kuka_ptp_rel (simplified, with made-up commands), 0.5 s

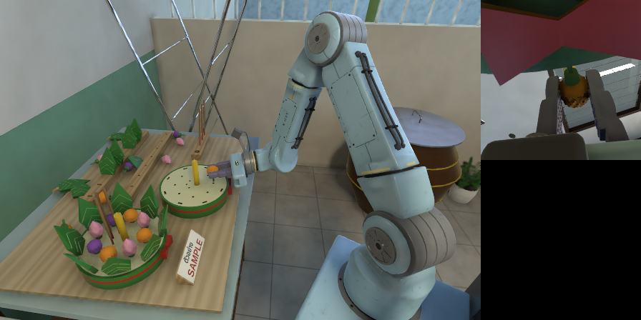R joints 35 41 14 134 89 84 -23, 536 -21 95, 74 65 -14, -66 75 -2, 23. Torso joints 441. Base. Camera 121 448 547, 47 -68 -56, -82 -57 1

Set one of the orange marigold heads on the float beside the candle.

PTP_REL {A1 -0.09, A2 1.75, A3 -0.01, A4 -0.24, A5 0.13, A6 0.38, A7 -1.69}
GRIP(18.7)
